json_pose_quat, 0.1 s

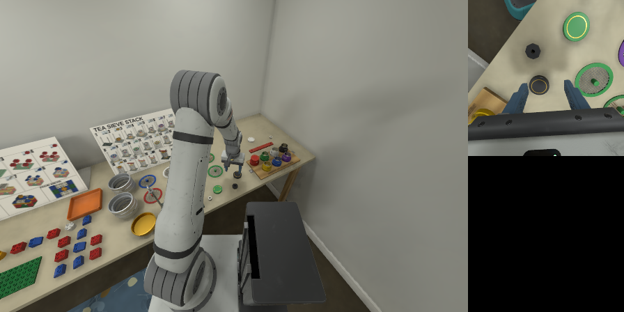R -77 -465 80, 0 0 -100, 98 -22 0, 62. Base. Head -90 46. Camera -77 69 738, -1 -70 -72, -100 1 0
{"arm": {"position": [-0.077, -0.465, 0.080], "rotation": [0.000, 0.780, 0.626, -0.001], "gripper": 0.062}, "base": [0.000, 0.000, 0.000], "head": [-1.579, 0.799]}

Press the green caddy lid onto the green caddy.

{"arm": {"position": [-0.036, -0.429, 0.076], "rotation": [0.000, 0.780, 0.626, 0.002]}, "head": [-1.577, 0.799]}
